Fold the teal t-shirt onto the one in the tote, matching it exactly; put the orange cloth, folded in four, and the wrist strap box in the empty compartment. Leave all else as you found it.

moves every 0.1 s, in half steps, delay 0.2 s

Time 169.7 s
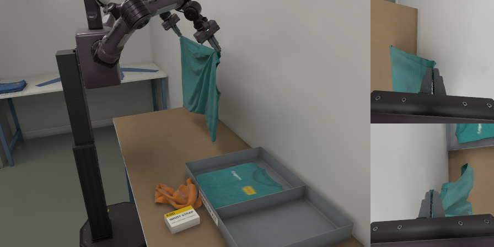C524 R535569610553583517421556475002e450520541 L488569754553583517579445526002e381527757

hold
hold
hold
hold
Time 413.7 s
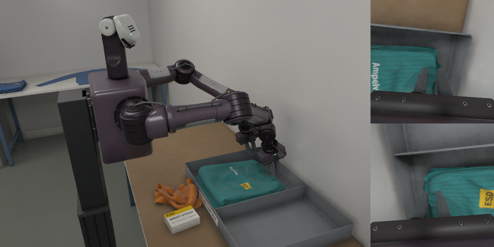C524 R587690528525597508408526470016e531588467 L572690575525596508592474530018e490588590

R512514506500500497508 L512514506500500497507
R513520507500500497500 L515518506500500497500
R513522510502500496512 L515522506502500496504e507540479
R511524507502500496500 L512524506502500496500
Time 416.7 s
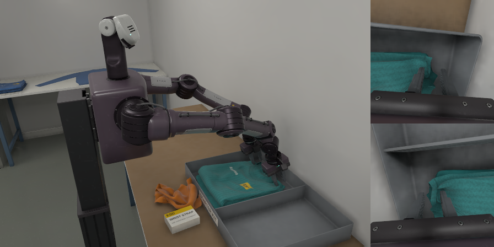C524 R595706531529595510410531470031e527603477 L579705578529595509590469530031e493603581

R513498487 L503498508
R513498487 L506498511
R513498487 L506498511
R510496490499500498500 L502496506
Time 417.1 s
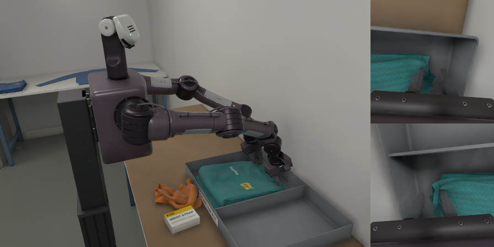C524 R597705530529595510410531470031e527604478 L581705579529595509591470530032e493604580

R504496492 L498496504
R499498496 L497498502
hold
hold
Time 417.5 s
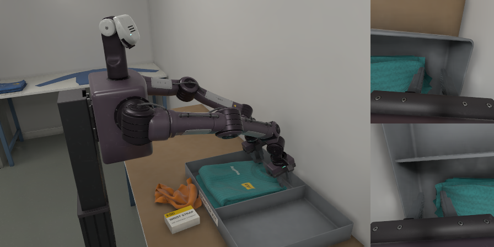C524 R600705529529595510410531470031e526605479 L582705581529595509591470530031e493605578

hold
R495488496 L496486501
R495474496 L494474499
R495458496 L494460499
R493448498500500500503 L492450499500500500503
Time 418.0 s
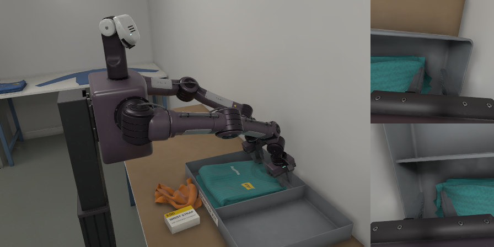C524 R600705529530595509410531470031e526605478 L582704581529595509591470530031e493604578

R492440496498500504500 L490440500500500503500
R489438496497500510507 L488438497498500507507
R482438494497500510500 L481438495497500510500
R474440490496500511504 L474438492496500511511
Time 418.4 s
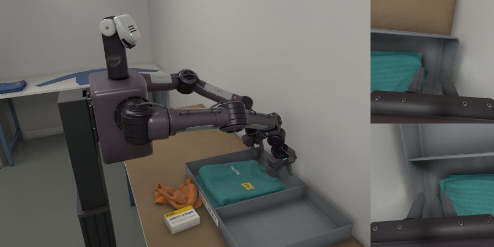C524 R600694528529595509409530470031e529597474 L582694581528595509591470530031e493596583

R467440487497500512500 L467440490497500512500
R459440486497500512505 L460442488497500512505
R452442481496500511500 L452442487496500511500
R447444481496500511504 L447444488496500511504
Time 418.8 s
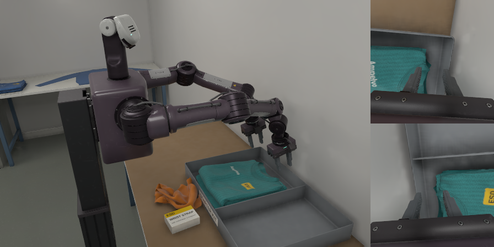C524 R595681527521598507407522469042e530588472 L577681579521598507593478530042e492587586

R441446480495500514500 L441448485497500512500
R437450478495500514505 L435450482495498514504
R430452476497500512500 L428452480497500512500
R426454474496500511500e495462468 L426456479496500511503e477466526
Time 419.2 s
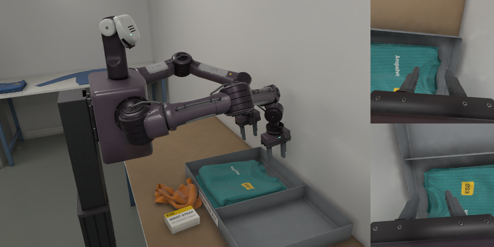C524 R584668523512599504406513469051e530579464 L567668576513599504594487531051e488578592

R430460476496500511500e490454477 L430462481496500511500e478462517
R437470478496502511504e489462483 L436470484497500510500e481462508
R451480482e493478488 L451478485498500507500e486474505
R465486487499500506500e495484494 L465486491499500506500
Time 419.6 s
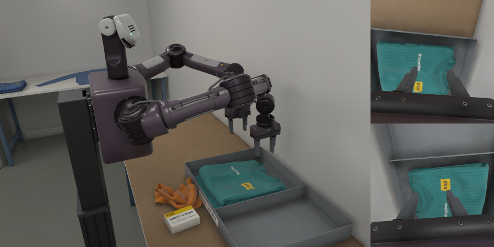C524 R570658518504600501405505468056e529570455 L552659572505600502595495531058e482570599

R479492493 L481494495
L493498498498500501503
R497500500498500501500
hold
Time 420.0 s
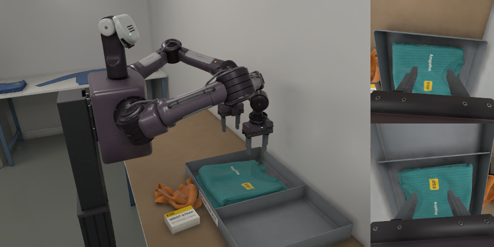C524 R562655515500600500405500469060e528565451 L544656570501600501595499531058e478566601

R497498500
hold
hold
hold
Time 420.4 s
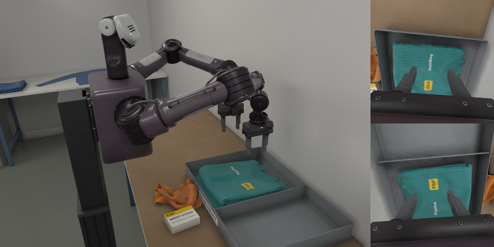C524 R562655515500600500405500469060e528565452 L544656570501600500595499531061e478566601

B498502500
B494507500
B488515500
B481523500
B475531500
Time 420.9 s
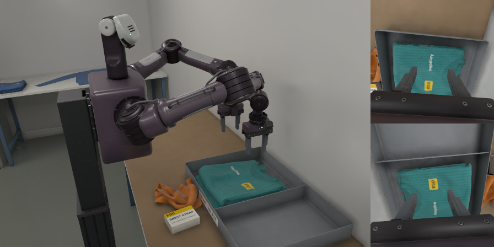C524 R561656516499600500405499469060e526565453 L543656570500600500595500531061e477566602

B470537500
B466542500
B462546500
B460549499
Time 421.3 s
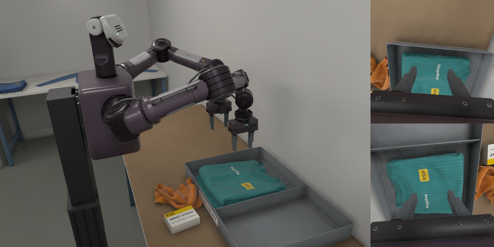C524 R546655525500600500405500469060e512565462 L529655580501600500595499531061e463566612

B459550499
B458551500
B458551500
B460549500
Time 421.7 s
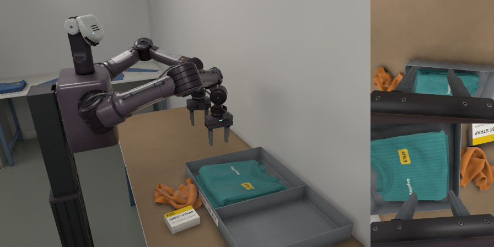C524 R523655539500600500405500469060e489565476 L505655594501600500595499531061e440566626

B463545500
B467540500
B471535499
B477529499
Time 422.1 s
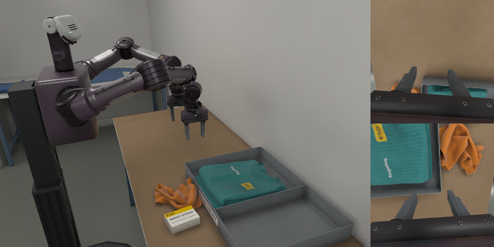C524 R499655555500600500405500469060e465565492 L481655610501600500595499531061e416566641

B482522500
B488514501
B495506500
R501500494
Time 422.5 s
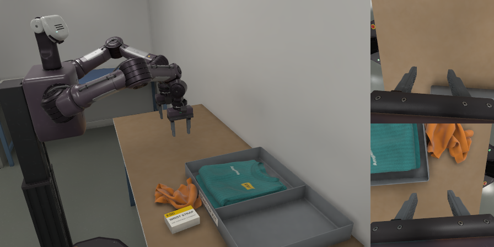C524 R485655564500600500405500469060e451565501 L467655619501600500595499531061e402566650

hold
hold
hold
hold
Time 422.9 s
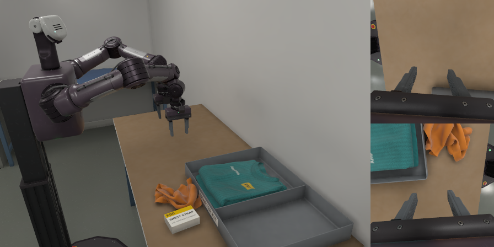C524 R484656565500600500405499469060e449565502 L466656619500600500595500531061e401566651

hold
hold
hold
hold
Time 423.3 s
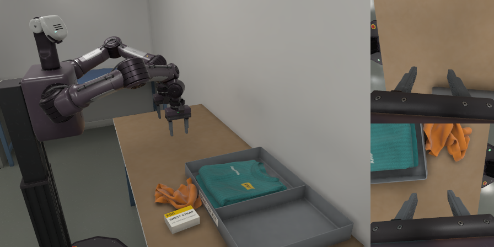C524 R483655565500600500405500469060e449565501 L465655620501600500595499531061e400566651

R491504492 L491500505500500500497
R482510484 L483502511
R475518474 L475502517
R469524466 L469504522
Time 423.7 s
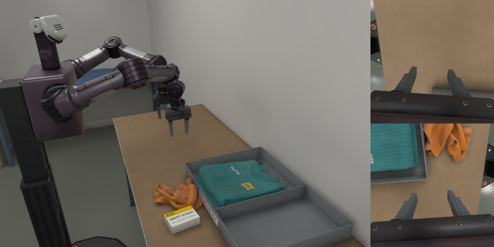C524 R483656564500600500405500469060e449565501 L465656620500600500595500531061e400566652

R461530457 L462508529500500500497
R458534452 L457510533500500500494
R455538449 L456508534
R455536449 L456508534
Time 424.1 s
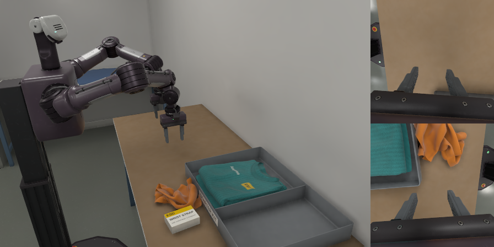C524 R477661557500600500405500469060e449567492 L459657625501600500595499531055e395566658

R462532454e493512462 L461508531
R468528462e494508469 L467508526
R475520471 L475506520
R481514479 L483502514500500503497
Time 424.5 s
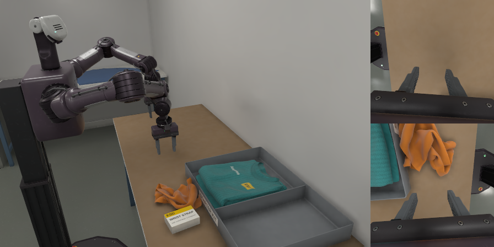C524 R468669546500600500405500469060e448571481 L450659632501600500595499531052e387568666

R490506490 L491500507
hold
hold
hold
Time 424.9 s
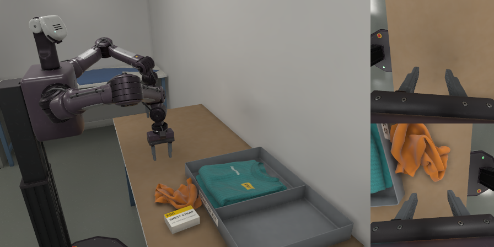C524 R464673542500600500405500469060e447572477 L446660636500600500595500531052e383568668

hold
hold
R502498499500494500500
R504500499500488500500
R506500501500484500500
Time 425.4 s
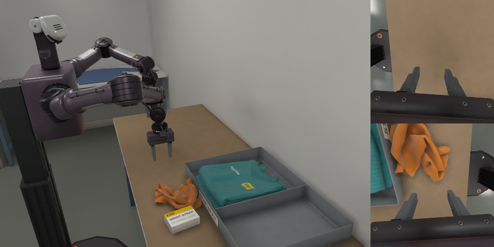C524 R464673542500600500405500469060e447572477 L446660636500600500595500531049e383568668

R507502502500480500497
R510502503500474500500
R511504504499468498500
R512508503499466498500
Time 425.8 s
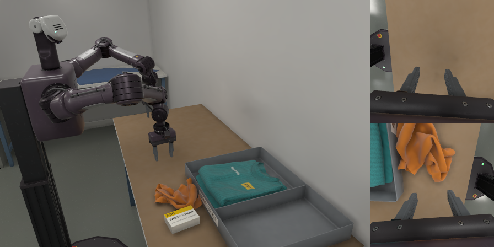C524 R466673542499600500410499456060e447572478 L447660636500600500595500531049e383568668

R512510503498468501497
R511510501498468501500e506496524
R513512500499468498500
R512514503499468498500
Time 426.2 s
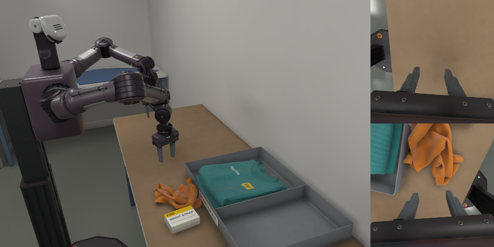C524 R469675543499600498424498435054e448572481 L447660636500600500595500531049e383568668

R511516501498468501497
R511516501500468500500
R513518500500468500500e507522509
R512520499499468498500e509524511
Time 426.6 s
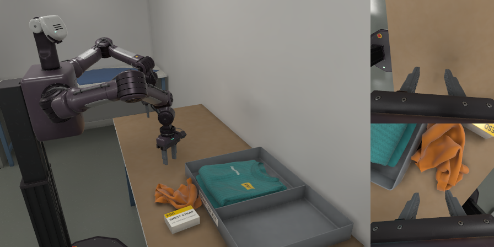C524 R472679544500600497443497418051e449572485 L446660636500600500595500531049e383568668

R512520499499468498497e507514515
R511520501500466500500e507516515
R511520501498466501500e507526509
R510522500497468500500
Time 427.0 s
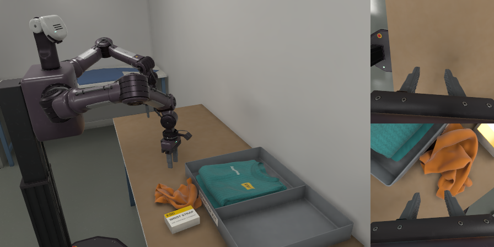C524 R476684544501600496466497406048e450575487 L447660636500600500595500531049e383568668

R512524499499468498497
R512524499500468500500
R510524500498468501500e506518521
R512528499498468501500e506528518
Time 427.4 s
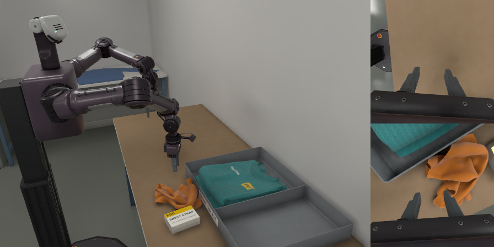C524 R479689544502600495490496401045e452579489 L447660636500600500595500531049e383568668

R513534497498468501500e506530518
R513540497497468500500e506534521
R510542497499470498500e504540515
R505546496500476500500 Le504494495
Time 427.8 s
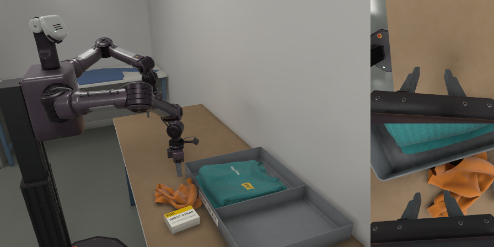C524 R482696544501600494515494401045e453583492 L447660636500600500595500531049e383568668

R502544496500484500500
R500542497500492500500
R499538498e501540512
R498528501e499536506
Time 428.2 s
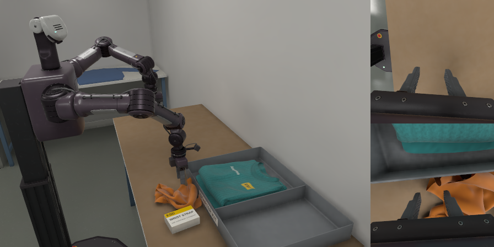C524 R483706543502600494531493405045e453590495 L446660636500600500595500531049e383567668

R496522498e499526506
R498510497e501514507
Re500508503
hold
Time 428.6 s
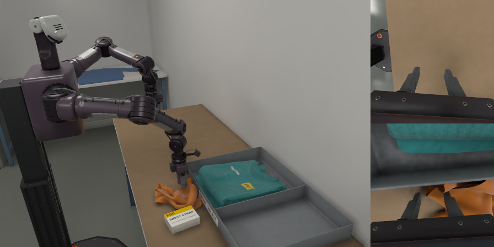C524 R483713543502600494531493405045e453597496 L447660636500600500595500531049e383567668

hold
R500498500
hold
R497500500
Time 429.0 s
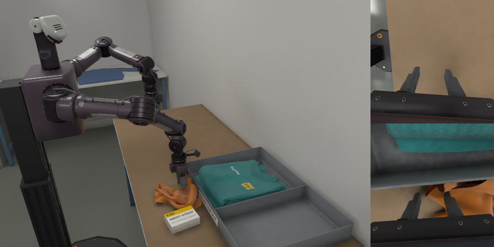C524 R483713543502600494531493405045e453597496 L446660636500600500595500531049e383567668

R497502500
hold
R499500498
R499500498
